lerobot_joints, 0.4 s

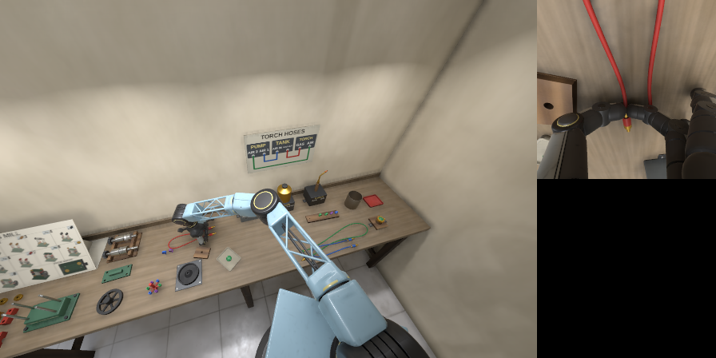R joints -38 96 68 62 -92 77 79, 430 731 808, 15 -13 -98, 91 40 9, 0, tips 0 -13 159, 30 109 169, 0 9 162, -30 105 171. Torso joints 674. Base. Head 15 45. Camera 19 226 1828, 68 19 -71, 27 -96 0
{"j1.pos": -38.0, "j2.pos": 95.7, "j3.pos": 68.3, "j4.pos": 62.4, "j5.pos": -92.3, "j6.pos": 77.1, "j7.pos": 79.4, "grip.pos": 0, "thumb_x.pos": 0.0, "thumb_y.pos": -12.9, "thumb_z.pos": 159.0, "index_x.pos": 30.3, "index_y.pos": 109.2, "index_z.pos": 169.2, "middle_x.pos": 0.0, "middle_y.pos": 9.2, "middle_z.pos": 161.5, "ring_x.pos": -30.3, "ring_y.pos": 105.4, "ring_z.pos": 170.9, "t1.pos": 673.8, "forward.pos": 0.0, "left.pos": 0.0, "turn_left.pos": 0.0, "pan.pos": 15.4, "tilt.pos": 45.0}

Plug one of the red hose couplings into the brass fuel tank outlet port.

{"j1.pos": -35.2, "j2.pos": 94.4, "j3.pos": 69.8, "j4.pos": 64.2, "j5.pos": -91.4, "j6.pos": 79.5, "j7.pos": 84.0, "grip.pos": 0, "thumb_x.pos": 0.0, "thumb_y.pos": -4.9, "thumb_z.pos": 154.0, "index_x.pos": 30.3, "index_y.pos": 102.0, "index_z.pos": 173.9, "middle_x.pos": 0.0, "middle_y.pos": -4.8, "middle_z.pos": 153.5, "ring_x.pos": -30.3, "ring_y.pos": 94.4, "ring_z.pos": 175.8, "t1.pos": 675.8, "forward.pos": 0.3, "left.pos": 0.0, "turn_left.pos": 0.0, "pan.pos": 15.4, "tilt.pos": 45.0}
